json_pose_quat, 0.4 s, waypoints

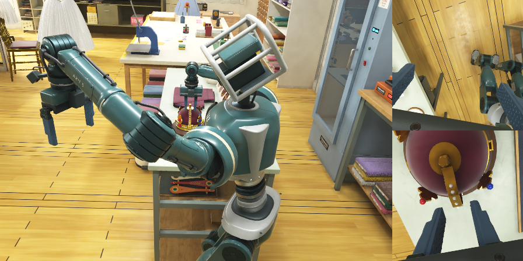R 443 -401 170, 0 0 -100, -87 -49 0, 34. L 328 433 458, 0 0 -100, 0 -100 0, 110. Base. Camera -283 924 870, 40 -78 -48, -87 -48 5
{"right": {"position": [0.443, -0.401, 0.170], "rotation": [0.000, -0.864, 0.503, 0.003], "gripper": 0.034}, "left": {"position": [0.328, 0.433, 0.458], "rotation": [0.000, 1.000, 0.001, 0.000], "gripper": 0.110}, "base": [0.000, 0.000, 0.000]}

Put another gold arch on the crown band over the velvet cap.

{"right": {"position": [0.394, -0.444, 0.200], "rotation": [0.005, -0.769, 0.639, 0.009]}}
